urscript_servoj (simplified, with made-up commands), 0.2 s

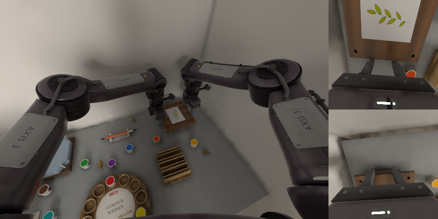R joints 98 14 -125 55 -69 20 25, 632 -190 54, 3 -9 -100, -95 -30 0, 50. L joints 93 2 -111 59 -70 13 77, 573 0 42, 2 -5 -100, -95 -31 0, 50. Torso joints 696. Base. Camera 138 -6 606, 67 -4 -74, -6 -100 0
right: servoj([1.7151, 0.2370, -2.1799, 0.9530, -1.2003, 0.3505, 0.4425])
right: rq_move(140)
left: servoj([1.6162, 0.0424, -1.9344, 1.0346, -1.2221, 0.2276, 1.3392])
left: rq_move(138)
set_torso([0.696])
set_base([0.000, 0.000, 0.0000])

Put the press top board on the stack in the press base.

right: servoj([1.7630, 0.2463, -2.1537, 0.9847, -1.2409, 0.3784, 0.4385])
left: servoj([1.6596, 0.0566, -1.8928, 1.0639, -1.2449, 0.2427, 1.3498])
set_base([0.000, 0.000, -0.0005])
